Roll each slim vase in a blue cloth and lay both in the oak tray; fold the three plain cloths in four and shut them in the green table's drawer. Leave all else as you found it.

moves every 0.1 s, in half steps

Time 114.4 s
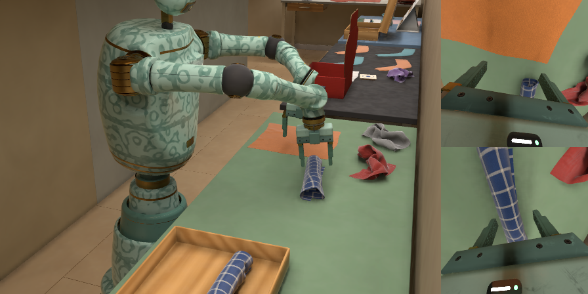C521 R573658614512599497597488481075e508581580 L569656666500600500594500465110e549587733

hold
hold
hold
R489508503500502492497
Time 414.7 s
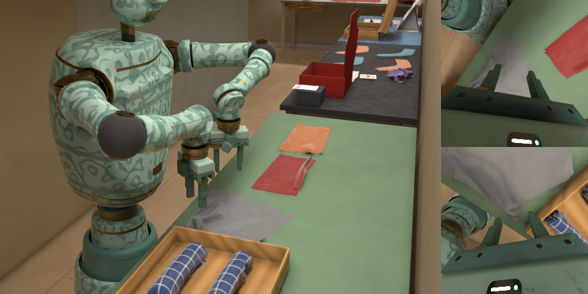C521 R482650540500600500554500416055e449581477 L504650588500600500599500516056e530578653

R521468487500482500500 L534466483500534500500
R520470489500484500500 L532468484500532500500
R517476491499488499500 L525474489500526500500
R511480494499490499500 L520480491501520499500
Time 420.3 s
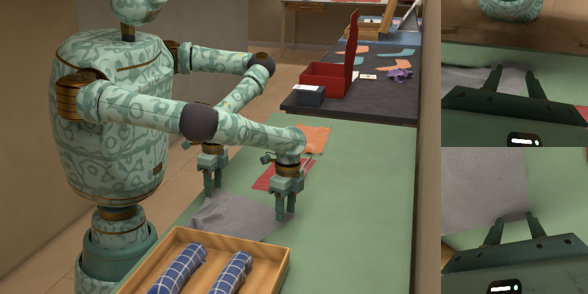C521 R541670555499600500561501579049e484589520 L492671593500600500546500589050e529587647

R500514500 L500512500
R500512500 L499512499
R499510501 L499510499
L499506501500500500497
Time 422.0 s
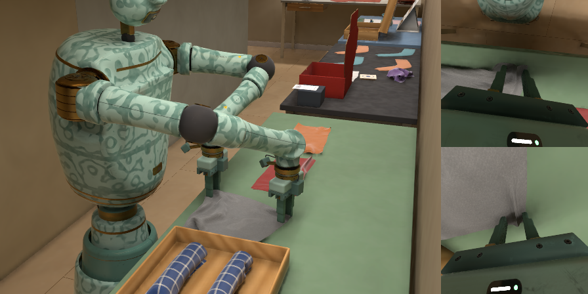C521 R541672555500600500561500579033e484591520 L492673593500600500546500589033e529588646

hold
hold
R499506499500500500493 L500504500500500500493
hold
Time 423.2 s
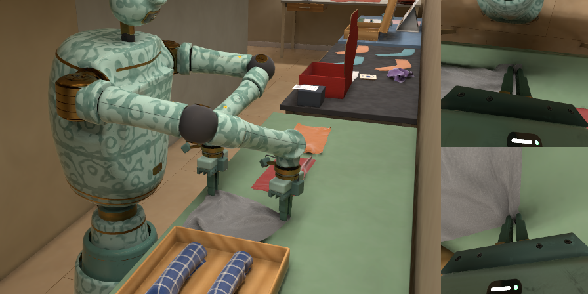C521 R542672555500600500561500579008e484591520 L492673593500600500546500589008e529588647

hold
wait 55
R499498499 L500496500500502500500
R497490497 L499488499500504500500
R497480497500498500495 L499480499500506500495
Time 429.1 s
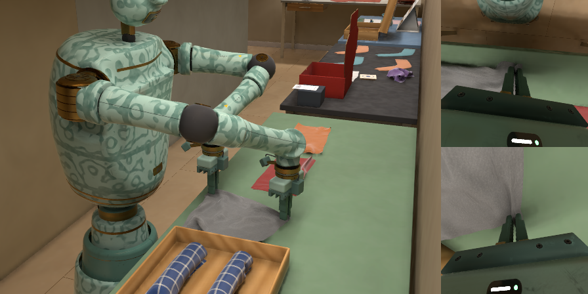C521 R541671555500600500561500579007e484590520 L492671593500600500548500588006e529587646

R497474497501498499493 L496476499500506500500
R499470499 L496472499500506500500
R500468497 L497468497501508499500
R499468496 L499468496501508499500
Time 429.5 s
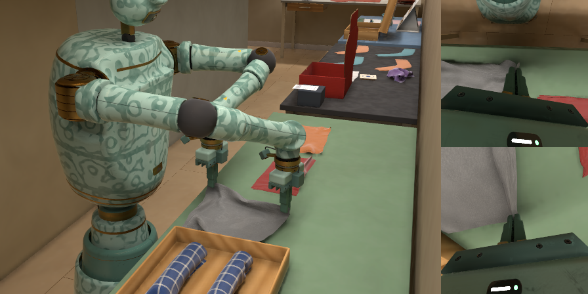C521 R541664554500600500561500580002e483586517 L491665592500600500552500585002e530583646

R496464496 L497464494500506500500
R496458493 L494460494500504500500
R494452492 L494454494500504500500
R494448489 L493448490500506500500
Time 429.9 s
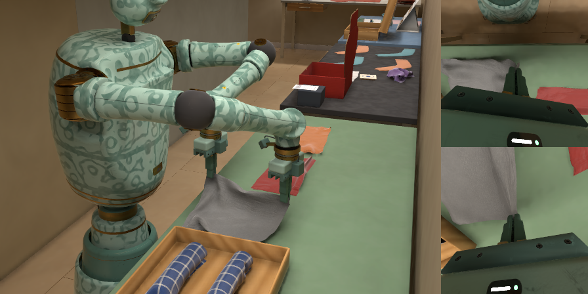C521 R540655552501600500561499580002e482580515 L490656591500600500555500583002e529576645

R494444486 L493444487501506501500
R493442484 L493444487501506501500
R494442486 L493444487500504500500e493464496
R494446486 L491446489500504500500
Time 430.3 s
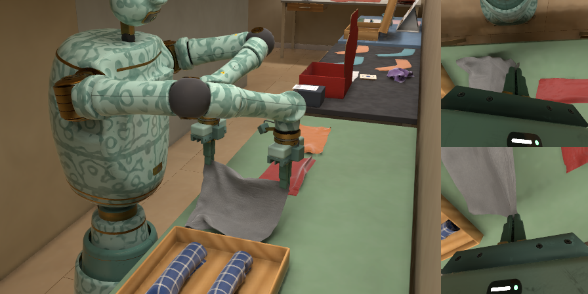C521 R539643549501600500560499580002e480572511 L489644588500600500559500581002e528567644

R496450487 L493450487500504500500
R496460490 L494460489
R496468493 L496470493501502499500
R497482494 L497484497
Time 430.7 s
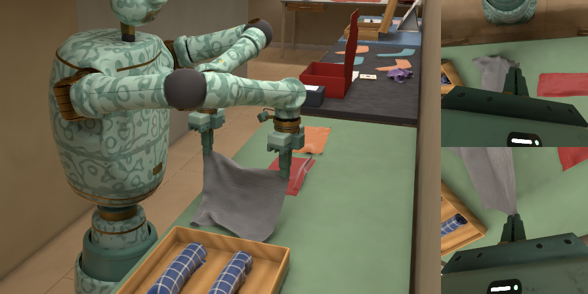C521 R538635547500600500560499580002e478567509 L488636586500600500560500580002e526560643

R499494499
L500500500
hold
hold
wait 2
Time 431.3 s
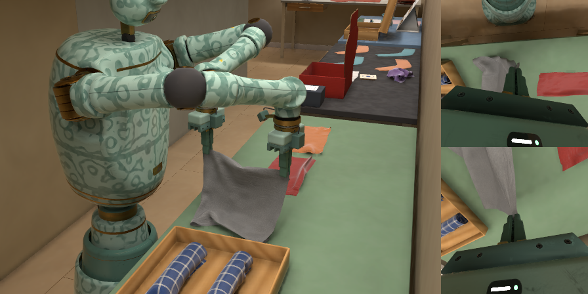C521 R538635547500600500560500580002e478566509 L488636586500600500560500580002e526559643

R496486490 L497484494500502500500
R493470482500502500500 L493470487
R490456476500504500500 L489460480500502500500
R487452473 L489454477500504500500
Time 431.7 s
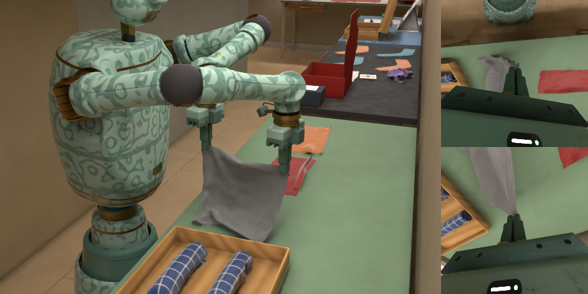C521 R537629544500600500562499579002e476563507 L487630583500600500561500579002e524556641

R487450470499504501500 L490450476500504500500
R486448469 L490448476500504500500
R486446469500504500500 L490446476500504500500e486474489
R487446468500506500500 L491448477500506500500
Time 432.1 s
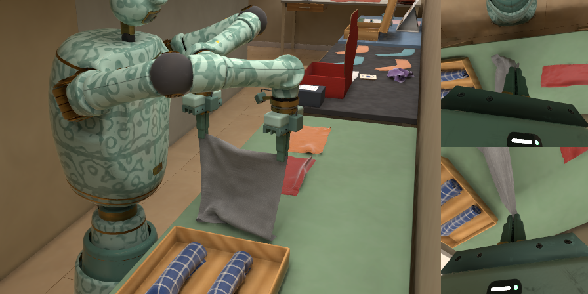C521 R535618537500600500563500577002e471557503 L485619578500600500564500577002e521549638

R487446468500508500500 L491448480500506500500
R484446468500508500500 L493448482500506500500
R482446468500508500500 L497448483500508500500
R483448466499508501500 L497448483500510500500
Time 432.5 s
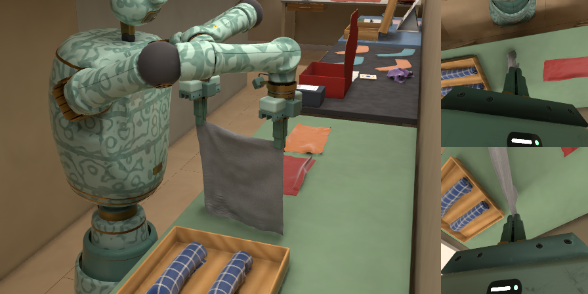C521 R531607530501600500568499574002e466550499 L484608574500600500568500574002e517543637

R486456472499508501500 L499456484500508500500
R490466479500506500500 L500466489500506500500
R494480489500504500500 L500482494
hold
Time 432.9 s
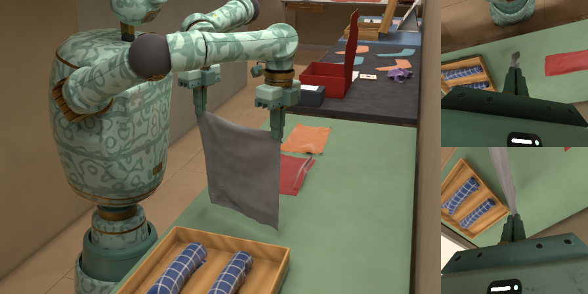C521 R529600525500600500571500571002e462547498 L484601571500600500571500570002e515540636

hold
hold
hold
hold
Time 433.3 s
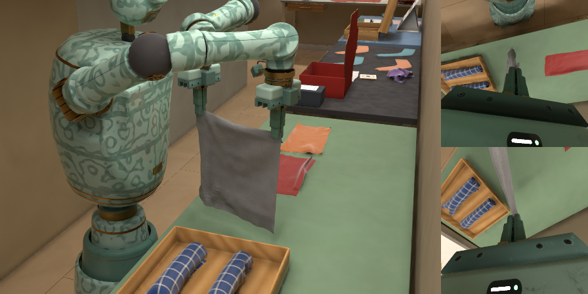C521 R529600525500600500571500570002e462547498 L484601571500600500571500570002e515540636

hold
hold
hold
hold
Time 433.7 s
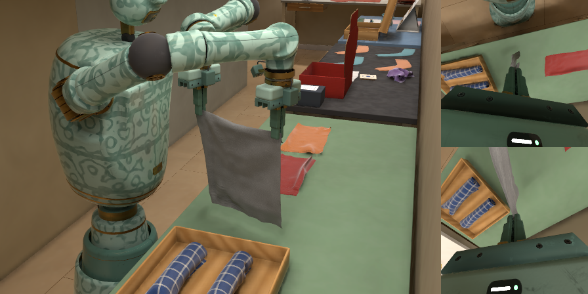C521 R529600525500600500571500570002e462547498 L484601571500600500571500570002e515540636

L499498501
hold
hold
hold
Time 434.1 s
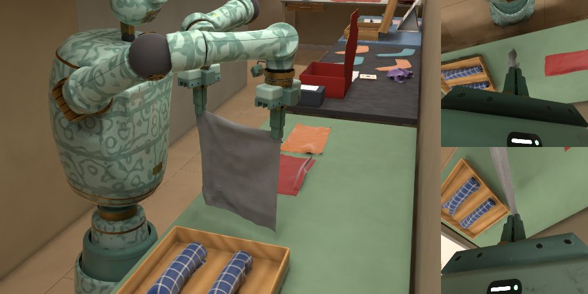C521 R529600525500600500571500570002e462547498 L484601571500600500571500570002e515540636

hold
hold
hold
hold
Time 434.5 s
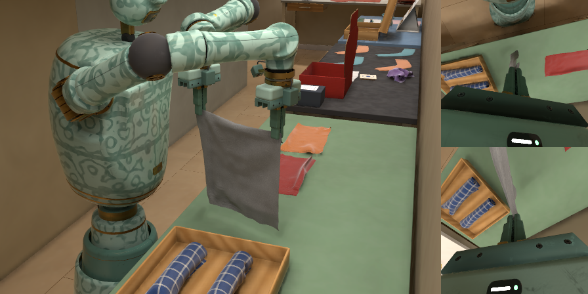C521 R529600525500600500571500570002e462547498 L484601571500600500571500570002e515540636

hold
hold
hold
hold
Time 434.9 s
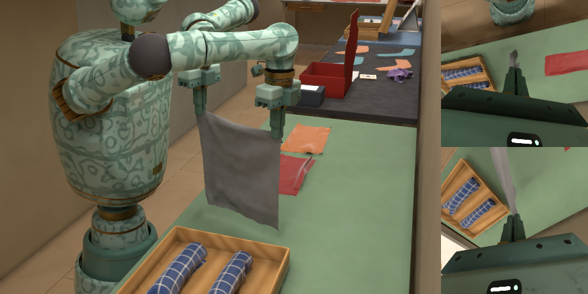C521 R529600525500600500571500570002e462547498 L484601571500600500571500570002e515540636

hold
hold
hold
hold
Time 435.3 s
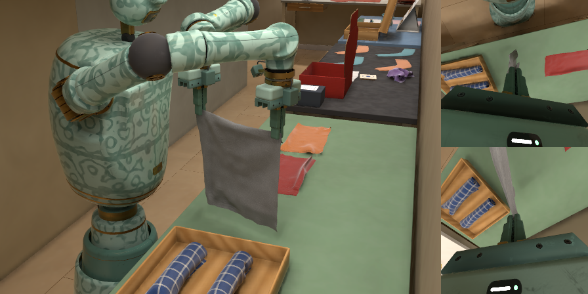C521 R529600525500600500571500570002e462547498 L484601571500600500571500570002e515540636

hold
hold
hold
hold
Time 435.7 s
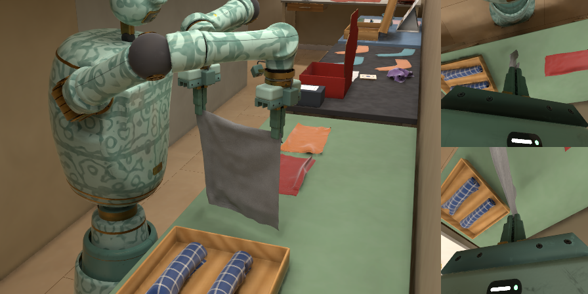C521 R529600525500600500571500570002e462547498 L484601571500600500571500570002e515540636

hold
R489498500500508500500 L501498510500508500500
R477498503500514500500 L504498521500514500500
R470496504500520500500 L506496531500520500500
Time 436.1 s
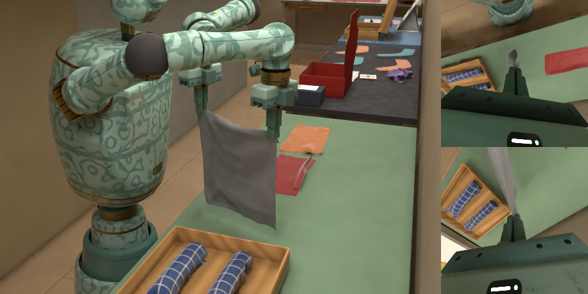C521 R527600526500600500576500565002e461546496 L485600574500600499576500565002e516541638

R466496506500522500500 L506496537500524500500
R462496504500524500500 L509496540500526500500
R462496504501526501500 L509496540503526500500
R458496506501528501500 L509496540503526500500e517518534
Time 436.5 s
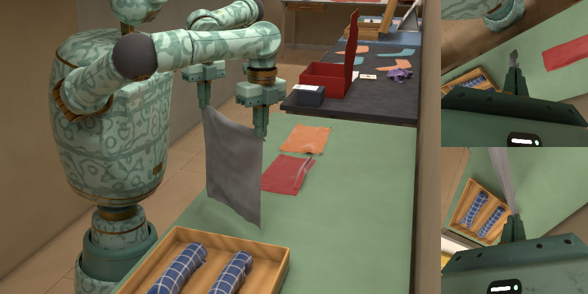C521 R519599526500600500587500550002e456546492 L486600583500600500587500550002e519543645

R458496506500528500500 L509496537500526500500
R456498507500526500500 L507498533500526500500
R458498509501524501500 L504498530501524499500
R455498509501524501500 L503498528503524500500
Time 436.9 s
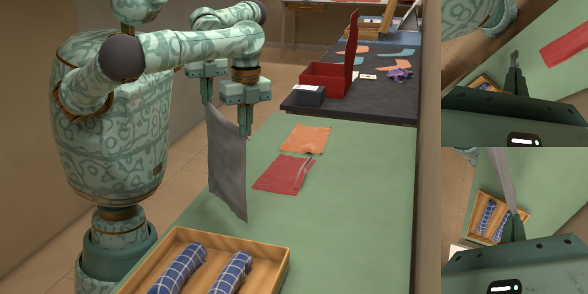C521 R510599528500600500595500533002e450546488 L488599590500600500594500533002e522546652

R453498510500524500500 L504500527501524501500
R452498511500524500500 L504500527500524500500
R452498511501522501500 L506498525500524500500
R449498511501524501500 L503498523500524500500
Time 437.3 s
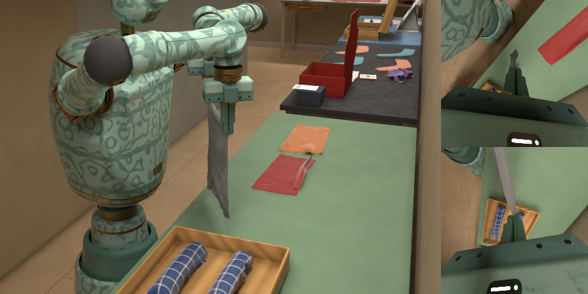C521 R499599530500600500599500516002e444546484 L489599595500600500599500515002e523549657

R449500511500524500500 L503500520500522500500
R451500513500524500500 L503500517501522499500
R452498514501522501500 L503498514501524499500
R451498513501524501500 L504500510500526500500
